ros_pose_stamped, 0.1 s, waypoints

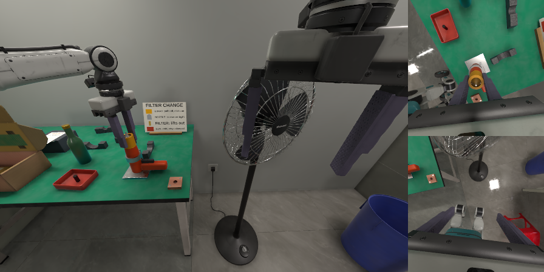R 369 -50 279, 0 0 -100, 0 -100 0, 128. L 466 422 156, 0 0 -100, 100 8 0, 39. Base. Camera 155 28 422, 82 27 -51, 32 -95 0
right_pose: {position: {x: 0.3690, y: -0.0496, z: 0.2790}, orientation: {x: -1.000, y: 0.000, z: -0.001, w: 0.000}}
right_gripper: {position: 0.1280}
left_pose: {position: {x: 0.4656, y: 0.4222, z: 0.1563}, orientation: {x: 0.677, y: 0.736, z: 0.001, w: 0.002}}
left_gripper: {position: 0.0393}
base: {forward: 0.0000, left: 0.0000, turn_left: 0.000}

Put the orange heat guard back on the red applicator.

right_pose: {position: {x: 0.3695, y: -0.0494, z: 0.2782}, orientation: {x: -1.000, y: 0.000, z: 0.000, w: 0.000}}
left_pose: {position: {x: 0.4656, y: 0.4223, z: 0.1533}, orientation: {x: 0.682, y: 0.731, z: -0.003, w: 0.001}}
left_gripper: {position: 0.0603}
base: {forward: 0.0002, left: 0.0000, turn_left: -0.001}
